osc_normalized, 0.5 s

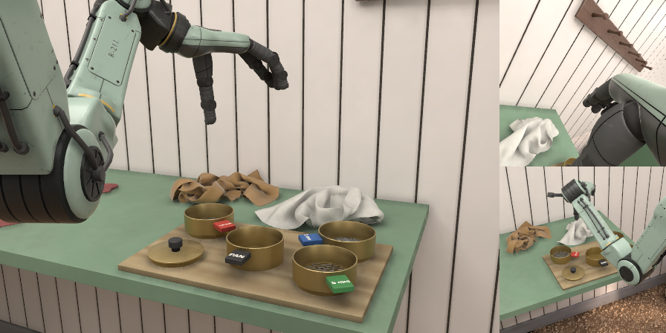R 666 40 296, 36 -21 -91, 67 -62 41, 115, tips 19 -13 148, 27 125 149, 5 126 150, -16 126 145. Camera -139 -342 397, 88 40 -25, 41 -91 -2

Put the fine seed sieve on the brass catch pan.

[0.022, -0.246, -0.238, -0.327, 0.132, 0.426, -1.00, 0.000, 0.000, 0.000, 0.000, 0.000, 0.000, 0.000, 0.000, 0.000, 0.000, 0.000, 0.000]
